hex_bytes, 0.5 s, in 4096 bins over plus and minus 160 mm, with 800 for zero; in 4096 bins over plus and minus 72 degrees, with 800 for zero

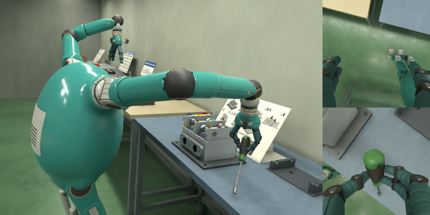R 350 373 986, 12 96 24, 89 0 -45, 22, tips 0 -20 145, 12 21 146, -12 17 146. L -272 146 1736, 0 100 0, 56 0 -83, 126, tips 0 75 145, 12 -74 147, -12 -74 147. Base. Camera 1400, 2 24 97, 100 -7 0

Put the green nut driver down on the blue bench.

9677F8B6C7F75957FEF0D800800800800800800800800800800800800800800800000800800800800800800800800800800800800
